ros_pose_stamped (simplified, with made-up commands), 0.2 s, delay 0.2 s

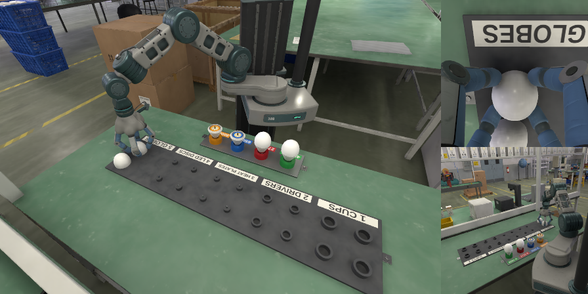R 259 -566 21, 0 0 -100, 97 22 0, 52, tips 0 -35 157, 36 0 157, 0 37 157, -36 0 157. Base. Camera 926 -264 575, -75 3 -66, 7 100 -3
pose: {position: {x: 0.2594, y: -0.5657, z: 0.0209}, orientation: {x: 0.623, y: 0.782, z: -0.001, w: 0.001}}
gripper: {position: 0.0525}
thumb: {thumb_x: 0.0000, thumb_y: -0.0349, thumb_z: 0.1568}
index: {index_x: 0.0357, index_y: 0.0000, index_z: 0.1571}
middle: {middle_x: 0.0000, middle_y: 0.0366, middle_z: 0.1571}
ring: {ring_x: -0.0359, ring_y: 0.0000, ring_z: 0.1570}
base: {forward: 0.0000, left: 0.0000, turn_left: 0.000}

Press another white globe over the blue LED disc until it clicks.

pose: {position: {x: 0.2607, y: -0.5341, z: 0.0566}, orientation: {x: 0.623, y: 0.782, z: -0.001, w: 0.001}}
gripper: {position: 0.0375}
thumb: {thumb_x: 0.0000, thumb_y: -0.0209, thumb_z: 0.1520}
index: {index_x: 0.0140, index_y: 0.0000, index_z: 0.1483}
middle: {middle_x: 0.0000, middle_y: 0.0133, middle_z: 0.1482}
ring: {ring_x: -0.0137, ring_y: 0.0000, ring_z: 0.1483}
